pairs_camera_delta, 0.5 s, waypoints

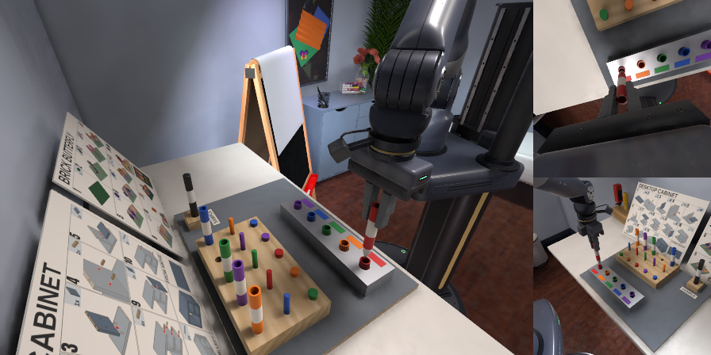R 186 66 459, 3 85 52, -50 -44 75, 17. Base. Camera 471, -3 -85 -52

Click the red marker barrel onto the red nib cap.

position x=+0 y=+13 z=+7 rotation rx=+0.5 ry=+0.1 rz=-0.2 grip=-17 | base forward=+0 left=+0 turn_left=+0.0
